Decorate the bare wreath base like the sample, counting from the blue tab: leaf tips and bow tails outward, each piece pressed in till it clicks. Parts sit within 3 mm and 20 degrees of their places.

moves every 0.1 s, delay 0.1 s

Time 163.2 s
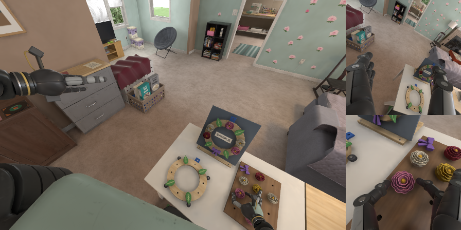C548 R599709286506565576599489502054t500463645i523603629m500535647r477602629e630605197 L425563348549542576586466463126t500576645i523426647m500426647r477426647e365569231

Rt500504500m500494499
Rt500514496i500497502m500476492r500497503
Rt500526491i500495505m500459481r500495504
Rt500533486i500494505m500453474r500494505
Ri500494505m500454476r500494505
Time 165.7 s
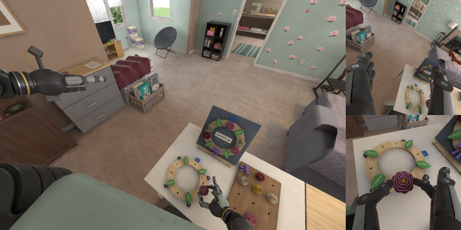C548 R544695288463565566581488557041t500469644i523584643m500528646r477578645e627611205 L425563348549542576586466463126t500576645i523426647m500426647r477426647e365568231

R496516499
R499515499
R501512499e498502505
R501509499e500501505
Re500500501
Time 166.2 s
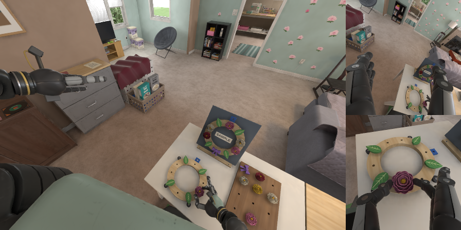C548 R541703288460565565579489560041t500469644i523584643m500528646r477578645e624615208 L425563348549542576586466463126t500576645i523426647m500426647r477426647e365568231

R501503499
hold
hold
hold
R500504500
R500507500
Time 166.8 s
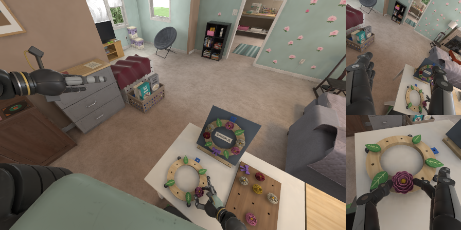C548 R541704288460565565579489560041t500469644i523584643m500528646r477578645e624615208 L425563348549542576586466463126t500576645i523426647m500426647r477426647e365569231

R500509500
R501509500
R501507499
R500506499
hold
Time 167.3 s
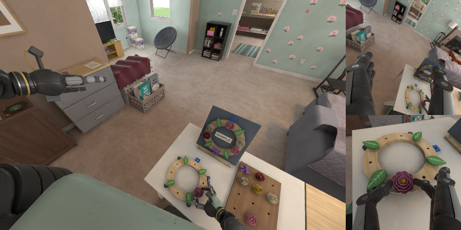C548 R541707288460565565579489560041t500469644i523584643m500528646r477578645e622617208 L425563348549542576586466463126t500576645i523426647m500426647r477426647e365569231

hold
hold
R501507499
R501512499
R500514499
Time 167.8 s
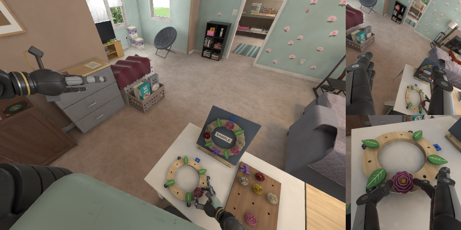C548 R541709288460565565579489560041t500469644i523584643m500528646r477578645e621618209 L425563348549542576586466463126t500576645i523426647m500426647r477426647e365569231

R501516498t500533486m500453476
R501517498
R502517499498500498500
R502513499
R503508499
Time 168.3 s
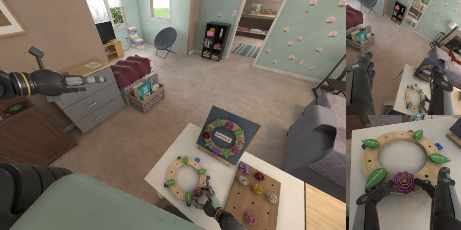C548 R540711289458563566580491560041t500472643i523584643m500531645r477578645e621619210 L425563348549542577586466463126t500576645i523426647m500426647r477426647e365569232

R502503499
R502499499
R502498499
R501498499
hold
